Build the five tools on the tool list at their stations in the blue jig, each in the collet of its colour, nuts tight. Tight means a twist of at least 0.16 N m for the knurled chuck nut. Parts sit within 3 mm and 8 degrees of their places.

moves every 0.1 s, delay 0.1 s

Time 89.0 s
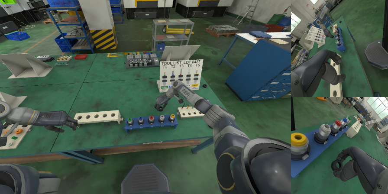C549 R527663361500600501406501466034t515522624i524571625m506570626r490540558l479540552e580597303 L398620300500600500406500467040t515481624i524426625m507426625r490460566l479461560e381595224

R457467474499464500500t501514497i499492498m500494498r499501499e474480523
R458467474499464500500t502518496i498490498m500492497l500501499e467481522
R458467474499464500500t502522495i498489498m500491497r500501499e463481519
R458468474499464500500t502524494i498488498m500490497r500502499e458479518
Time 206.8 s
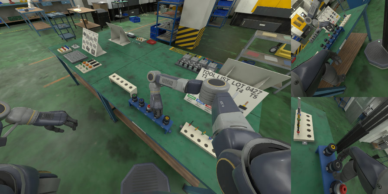C549 R518640339500600499514499401045t515517624i523577625m506577625r490541566l479539559e568571319 L398620300500600500406500467040t515481624i524426625m507426625r490460566l479461560e381595224

R502500499501500500500
hold
hold
Rt500505500i500495500m500495500
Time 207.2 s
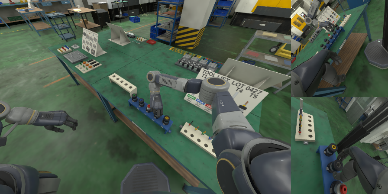C549 R518640339500600500515500401045t515517624i523577625m506577625r490541566l479539559e567570320 L398620300500600500406500467040t515481624i524426625m507426625r490460566l479461560e381595225

hold
Rt500505500i500495500m500495500
Rt500504500i500500499m500499500
Ri500497499m500498499
Rt502521495i499488498m500489497r500500498l500500498
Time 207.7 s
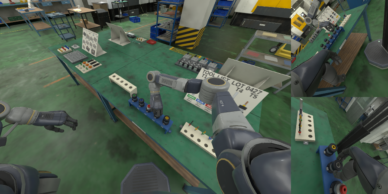C549 R518640339500600500515500401038t515521625i524574625m506573626r490541566l479539559e567570320 L398620300500600500406500467040t515481624i524426625m507426625r490460566l479461560e381595225

Rt504536486i498479495m500481493r500500497
Rt505543481i497476493m499477491l501500497
R501499499500509500500t504539484i497478494m499480492r500500497
R502499499500530500500t504537485m499479492r500500497l501501497
R502500499500548500500t503533488i498481495m501482494e536510485
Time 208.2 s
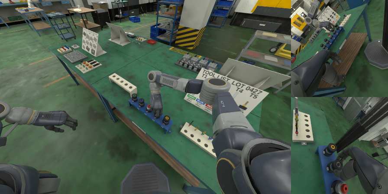C549 R519640339501600500503500400033t515524624i524572625m505571625r490540562l479539556e569571319 L398620300500600500406500467040t515481624i524426625m507426625r490460566l479461560e381595224

R502500498500554500500t502528491i498484496m501485495r500500497l500500498
R502500498501555501500t502523493i498486497m501487496l500500498e548510473
R502500499501556501500t502518495i498489498m500489497r500501497l500500498
R501500499500556500500t502515496i498491498m500491497l500501498e543507466
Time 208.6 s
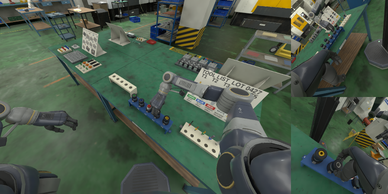C549 R519640339501600500428500430034t514524624i524572625m506572625r490540559l479540553e587575310 L398620300500600500406500467040t515481624i524426625m507426625r490460566l479461560e381595224

R501500499500555500500t502514497m500492498r500501498
R501500499501552500500t502516496m500491497l500501499e533497468
R501500498501544501500t503521495i498489498m500489497r499501499l500501499
R502500499501537501500t503525493i498487497m500487496r499501499e516484486
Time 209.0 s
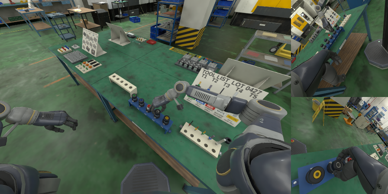C549 R518640339501600499400501504034t515522624i524572625m506572625r490541557l479541552e603577296 L398620300500600500406500467040t515481624i524426625m507426625r490460566l479461560e381595225

R501500499500534500500t504526493i498486497l500501499e510484493
R501500498500533499500r500501499e506492495
R501500498500532500500t503525493
R500500498500531500500t503523493i498487497
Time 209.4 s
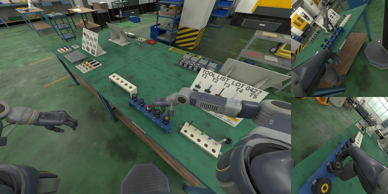C549 R519640339500600499416500554034t515523624i524572626m507571625r490542556l478542551e609572291 L398620301500600500406500467040t515481624i524426625m507426625r490460566l479461560e381595225

R500501497500535499500m499488496
R500500498500542500500t503522494i498488497
R500500498500547500500t503521494m500489496
R500500499500551499500
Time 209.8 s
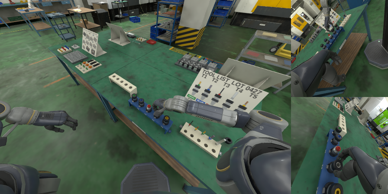C549 R518640338499600499459500591034t515523624i524572626m506571625r490543556l478542551e606584288 L398620300500600500406500467040t515481624i524426625m507426625r490460566l479461560e381595225

R499500499500554499500e451538522
R499500499500556499500
R499500499500549499500t503524493i498488497m500488496e448523520
R500500498500527499500
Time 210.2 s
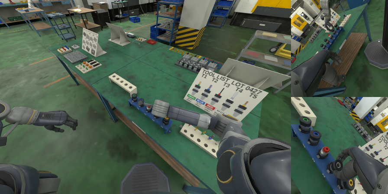C549 R518640339499600500539500592034t515522624i524571625m506571625r490543556l478542551e587602295 L398620301500600500406500467040t515481624i524426625m507426625r490460566l479461560e381595225

R500500498500508499500t504525493i498488497
hold
hold
hold
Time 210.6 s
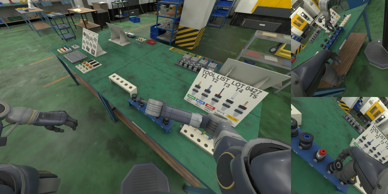C549 R518640339499600501552500585034t515522624i524571625m506571625r490543556l478542551e579604298 L398620300500600500406500467040t515481624i524426625m507426625r490460566l479461560e381595225

Rt503518496i498491499m500492498
R500499499499499500500t501505499i500497499m500497499
R500499499500498500500t500499500i500501500m500501500
R500500499500494500500t500498500i500502500m500502500
R501500499500476500500t500497500i500503500m500503500
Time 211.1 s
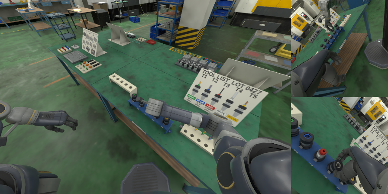C549 R518640339500600500551500586036t515521624i525572625m506572625r490543556l478542551e580604298 L398620300500600500406500467040t515481624i524426625m507426625r490460566l479461560e381595225

R501500499500457500500t500495500i500504500m500504500e544480485
R502499498500448500500r500498503l500499501
R503499498500446500500t500498500r500498506l501498505e549463480
R503500498500449501500r500499505l500498504
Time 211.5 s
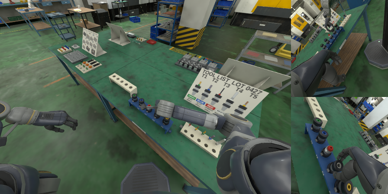C549 R518640339500600500497500600045t515517624i524576625m506576626r490542556l478542551e595596292 L398620300500600500406500467040t515481624i524426625m507426625r490460566l479461560e381595225

R502500498499452501500i499500500r500500503l501498506
R501499500500457501500r500500502e518452503
R501499501500464501500r500500502l501500504
R501499500500469501500r500500502l500500502
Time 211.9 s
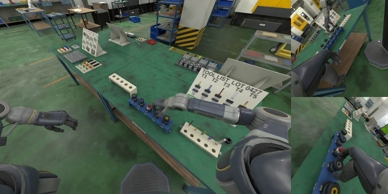C549 R518640338501600499431501572046t515516624i524577625m506577626r490541562l479539557e608577289 L398620301500600500406500467040t515481624i524426625m507426625r490460566l479461560e381595225

R501499500500470501500r500500502
R501499501500469501500r500500502l500500501e496506504
R501498501500467501500e492523503
R500499499500465501500
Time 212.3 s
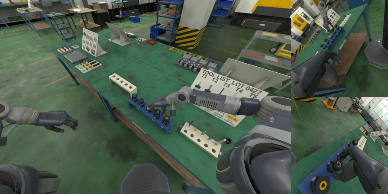C549 R519640339501600500405501532046t515516624i523577625m506577626r490541564l478539559e608570293 L398620300500600500406500467040t515481624i524426625m507426625r490460566l479461560e381595225

R500500499500459500500r500499501
R500500500500451500500e470505530
R500500500500446500500
R500499500501445500500e457495536
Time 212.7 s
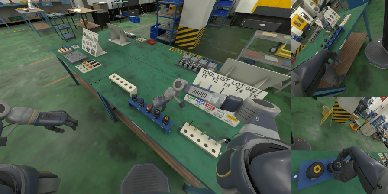C549 R519640339500600499405500470046t515516624i523577625m506577626r490540566l479539560e599577300 L398620301500600500406500467040t515481624i524426625m507426625r490460566l479461560e381595225

R500499499500445500500
R500500499500444499500e449489531
R500500499501444499500
R501499500501445499500e454486520
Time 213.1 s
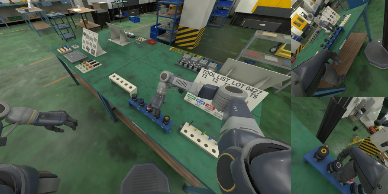C549 R518640338499600499460499408046t515516624i523577625m506577626r490540566l479539560e580574314 L398620300500600500406500467040t515481624i524426625m507426625r490460566l479461560e381595224

R501499500500462499500
R501499500501485499500
hold
hold
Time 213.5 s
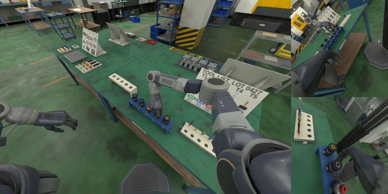C549 R518640339500600500515500401046t515516624i523577625m506577626r490540566l479539560e568570319 L398620300500600500406500467040t515481624i524426625m507426625r490460566l479461560e381595224

R502500499500500500500
Rt500502500i500498500m500498500
Rt500505500i500495500m500495500
R501500499m500495500
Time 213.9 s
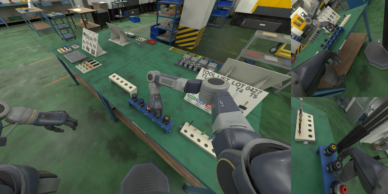C549 R518640339500600500515500401045t515517624i523577625m506577626r490540566l479539560e567570320 L398620300500600500406500467040t515481624i524426625m507426625r490460566l479461560e381595225

Rt500505500i500495500m500495500
Rt500504500i501500500m500499500
Rt501511498i500494499m500494498l500500499
Rt503528492i499486497m500486495r500500497l500500497
Rt505542482i497478493m499478491l501500497
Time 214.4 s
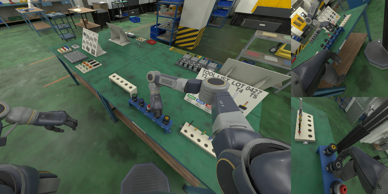C549 R518640339500600500515500401037t515521625i524573626m506573626r490540566l479539560e567570320 L398620300500600500406500467040t515481624i524426625m507426625r490460566l479461560e381595225

Rt504539484i497479494m499479492r500500497
R502499499500517500500t504537485r500500497l501501497
R502500499500540500500t504534487i498480494m500481493e528507490
R502500499501552500500t504531489i498483495m501483494r500500497
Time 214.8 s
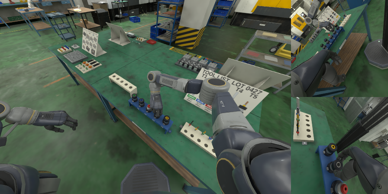C549 R519640339500600500504500400033t514524624i524571625m505572625r490540562l479539556e570571319 L398620300500600500406500467040t515481624i524426625m507426625r490460566l479461560e381595224

R502500499501554500500t503526491i498485496m501485495r500500497l500500498e545511477
R502500499500555501500t503523493i497487497m500487496l500500498
R502500499500556501500t503520495i498489498m500489497r500501497l500500498e546509467
R502500499500556500500t504519496i498490498l500501498
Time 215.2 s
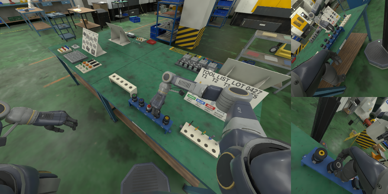C549 R518640339501600500430500429034t514523624i525571625m506572625r490540559l479540553e588576309 L398620300500600500406500467040t515481624i524426625m507426625r490460566l479461560e381595225

R502500499501555500500t503518496e537499466
R501500498501548500500r499501499
R501500498501539501500t503520495l500501499e519488482
R501500499500535500500t504522494i498489497m500488496r500502499
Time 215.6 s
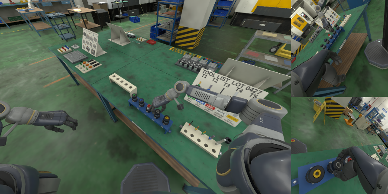C549 R519640339501600500400501502034t514522624i524571625m506572625r490541557l478541551e605576295 L398620300500600500406500467040t515481624i524426625m507426625r490460566l479461560e381595225

R501500498500533500500t504523494i498488497e509486493
R501500498501531500500m499487496r500502499e505497494
R501500498500531500500t504525493i498487497
R501500497500531500500
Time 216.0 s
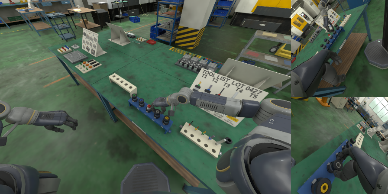C549 R519640339500600500414500551034t515522624i524571625m506572625r490543556l478542551e609571291 L398620300500600500406500467040t515481624i524426625m507426625r490460566l479461560e381595225

R500501497500536499500
R500500498500542499500
R500500498501547499500
R500500499501552499500
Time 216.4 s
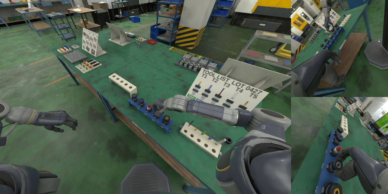C549 R518640338499600499454501589034t515523624i524571625m505572625r490543556l478542551e606584289 L398619300500600500406500467040t515481624i524426625m507426625r490460566l479461560e381595225

R499500499500555499500e449537522
R499500500500556499500
R500500499500545499500t504523493m501488496e452521518
R500500498500523499500
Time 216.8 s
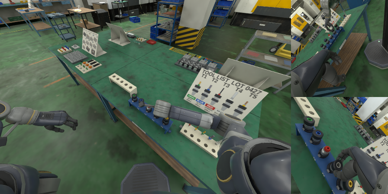C549 R518640339499600500534500594034t515522624i524571625m505571625r490543556l478542551e585602296 L398620301500600500406500467040t515481624i524426625m507426625r490460566l479461560e381595225

Rt504522494i498489497m501489496
hold
hold
Rt502513498i498494499m500494499
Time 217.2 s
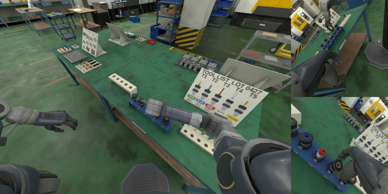C549 R518640338499600500552500585034t515522624i524571625m507571625r490543556l478542551e579604298 L398620300500600500406500467040t515481624i524426625m507426625r490460566l479461560e381595225

R500500499500498500500t500501500i500499500m500499500
Rt500499500i500501500m500501500
R500498499500496500500t500498500i500502500m500502500
R500488499500487499500t500497500i500503500m500503500
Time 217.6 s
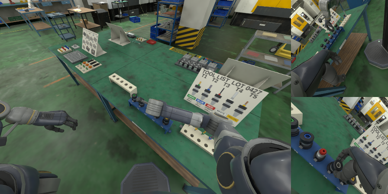C549 R518640339500600500551500586037t514521625i524572626m506573626r490543556l478542551e580604298 L398620300500600500406500467040t515481624i524426625m507426625r490460566l479461560e381595225

R504479499500477499500t500493500i500507500m500506500r500499502l500499501
R520482501499469500500t500491500i500509500m500509500r500498504l500498504e548475483
R538490503499464501500t501493500m500507500r500496505l501498506e567466463
R549497502499462501500r500498506l500500504e569464444
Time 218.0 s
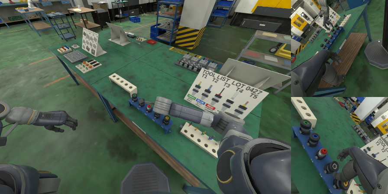C549 R522634339501600500520500598049t514515625i524579626m507579626r490542557l478541552e592597295 L398620300500600500406500467040t515481624i524426625m507426625r490460566l479461560e381595225

R553502500500462500500r500500504l500500502e558462436
R550504499500466501500r500501503l500500502e542460443
R542504499500472501500m500499500r500500502e527462459
R535503499500476501500r500500502
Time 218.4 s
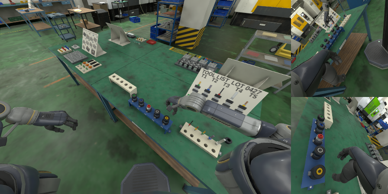C549 R542634340501600499465501594057t515511625i524582625m507583626r490541563l478540556e616580271 L398620301500600500406500467040t515481624i524426625m507426625r490460566l479461560e380595225

R534504499500478501500r500500502l500500502
R535504498500478500500
R534504496500477500500l501500501
R533504494501477501500e499517484
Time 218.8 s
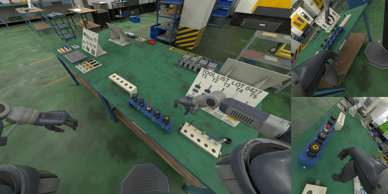C549 R558636339501600499434501575057t515511624i524582625m506582626r490541566l478540559e622568260 L398620301500600500406500467040t515481624i524426625m507426625r490460566l479461560e381595225

R535505493501478501500l501499501e496529483
R544507489500485500500e495527481
R553509486500492500500e497515477
R557511482e498507477
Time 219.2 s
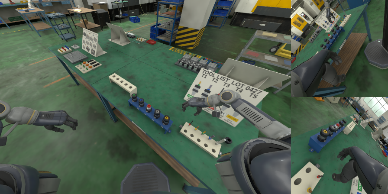C549 R575638336500600500415500553057t515511624i524582625m506582626r490541566l479539560e621578252 L398620301500600500406500467040t515481624i524426625m507426625r490460566l479461560e380595225

R557511479e498504479
R556512476e498503481
R554512474e498503484
R552513472e498502487
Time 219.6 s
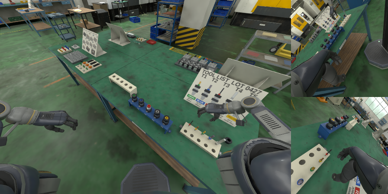C549 R600644327500600500414499551057t515511624i524582625m506582626r490541566l479539560e619581241 L398620301500600500406500467040t515481624i524426625m507426625r490460566l479461560e380595225

R551513470
R550514467
R547515466
R540515468e500500498
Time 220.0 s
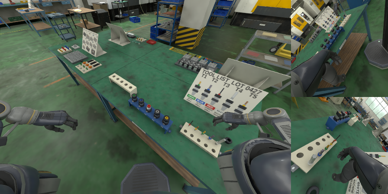C549 R623650314500600501414499551057t515511624i524582625m506582626r490541566l479539560e618583236 L398620301500600500406500467040t515481624i524426625m507426625r490460566l479461560e380595225

R533514473
R523513480
R513512487
R506506494
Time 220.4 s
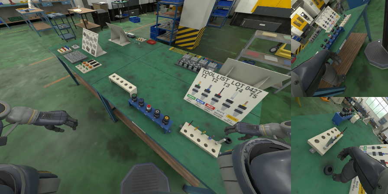C549 R638657302500600501414499551057t515511624i524582625m506582626r490541566l479539560e617584236 L398620301500600500406500467040t515481624i524426625m507426625r490460566l479461560e380595225

R501501498
hold
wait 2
R500500499t500501500i499499500m500498500
R499504499t500504500i499498500m500498499
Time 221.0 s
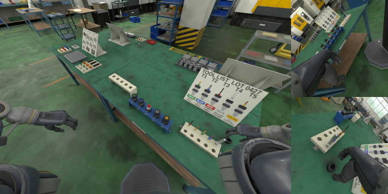C549 R640658301500600500414500550057t515511624i524582625m506582626r490541566l479539560e617584236 L398620301500600500406500467040t515481624i524426625m507426625r490460566l479461560e380595225

R499510499t500513499i499494500m500493499r500500498l500501498
R499518499t500504500i500498500m500497499r500499500l500500499
R499524499t501512498i500493499m500494499r500500498l500500498
R499521499t500495500i500501500m500503500r500500501l500500501
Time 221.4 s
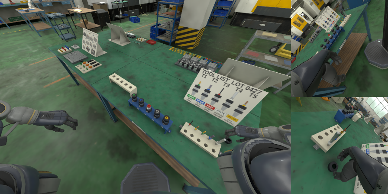C549 R640663301500600500414500551044t515519624i523578626m506577625r490540565l479539559e617587238 L398620301500600500406500467040t515481624i524426625m507426625r490460566l479461560e380595225

R500513499l500500501
R500507498m500504501
R500504499
R500502499e501498502
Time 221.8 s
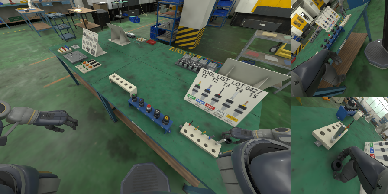C549 R639670300500600500414500551049t515515624i523579625m506579625r490540566l479539559e615590240 L398620301500600500406500467040t515481624i524426625m507426625r490460566l479461560e380595225

hold
hold
hold
hold
hold
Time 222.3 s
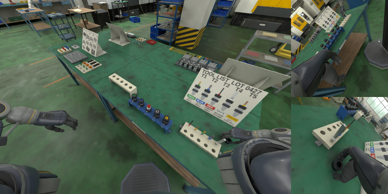C549 R639671300500600500414500551050t515515624i523579625m506580625r490540566l479539559e616590241 L398620301500600500406500467040t515481624i524426625m507426625r490460566l479461560e380595225

R499499498
hold
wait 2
Rt500509500i500492500m500491500
Rt500506500i500498500m500497500
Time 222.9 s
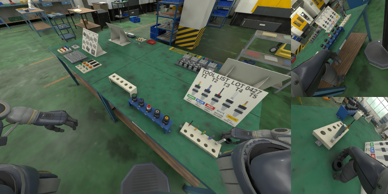C549 R639671300500600500414500551050t515515624i523579625m506579625r490540566l479539559e616590241 L398620301500600500406500467040t515481624i524426625m507426625r490460566l479461560e380595225

Rt501520497i500490499m500491498r500500498l500500498
Rt500503500i500495500m500500499r500500501l501500500
Rt500497500i500498500r500500501
Rt501515497i499492499m499491498r500500499l501500500
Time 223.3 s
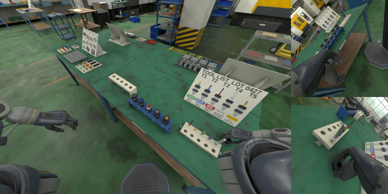C549 R639671300500600500414500551037t515522624i524573626m507575625r490540565l479539559e616590241 L398620301500600500406500467040t515481624i524426625m507426625r490460566l479461560e380595225

Rt503534489i498484496m499483495r500500497l500500498
Rt505545480i498478493m499478492
R500496499t505542481r500500497l500500497
R499491499t504541482i498478493m500478492r500500497
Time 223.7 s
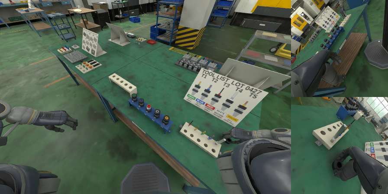C549 R639671300500600500414500551033t515525624i524572625m506573625r490540563l479539557e616590241 L398620301500600500406500467040t515481624i524426625m507426625r490460566l479461560e380595225

R491482503500496500500t504537485i497479494m500479493l501501498
R475474508500489500500t503533487i498482495m500482494r500500497l501501498
R462469513500482500500t503528490i498485496m499484495l500501498e506485496
R454467516500478500500t502523493i498488497m499487496r500500497l500500498e507483502
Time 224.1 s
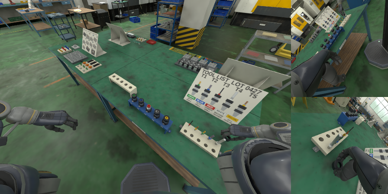C549 R632662303500600500408500540033t515524624i524572625m507573625r490540560l479540554e616587238 L397620301500600500406500467040t515481624i524426625m507426625r490460566l479461560e380595225

R449469518500476500500t502518495i498490498m499489497r500501497l500500498e506487509
R446475519500475500500t501517496i499491498m500490498l500501498e506489518
R445478519500475501500t501516496m500491498e505492526
R445479519500475501500t501520495m500490497r499501499l500501499e503494531
